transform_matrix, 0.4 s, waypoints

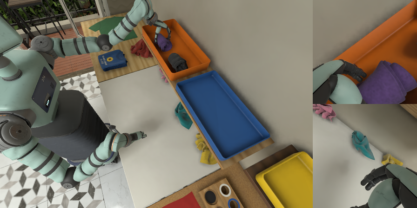R 512 -207 903, -4 17 -99, 97 23 0, 44, tips 12 11 105, 18 68 106, 3 68 106. L 705 297 1145, 4 -22 -97, -95 -30 3, 69, tips 13 2 105, 17 -80 105, 3 -80 105. Base. Camera 586 -464 1696, 6 50 -86, 100 -10 1
right matrix: -0.229 0.973 -0.041 0.512 0.958 0.233 0.167 -0.207 0.172 -0.001 -0.985 0.903; gripper: 0.044; thumb: 0.012 0.011 0.105; index: 0.018 0.068 0.106; middle: 0.003 0.068 0.106
left matrix: 0.300 -0.953 0.041 0.705 -0.928 -0.301 -0.219 0.297 0.221 0.028 -0.975 1.145; gripper: 0.069; thumb: 0.013 0.002 0.105; index: 0.017 -0.080 0.105; middle: 0.003 -0.080 0.105
base: 0.000 0.000 0.000

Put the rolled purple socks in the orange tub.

right matrix: -0.229 0.973 -0.041 0.512 0.958 0.233 0.169 -0.207 0.174 -0.001 -0.985 0.903; middle: 0.003 0.067 0.106
left matrix: 0.271 -0.928 0.254 0.679 -0.952 -0.297 -0.069 0.298 0.139 -0.224 -0.965 1.226; gripper: 0.076; thumb: 0.013 0.005 0.105; index: 0.018 -0.084 0.105; middle: 0.003 -0.083 0.105
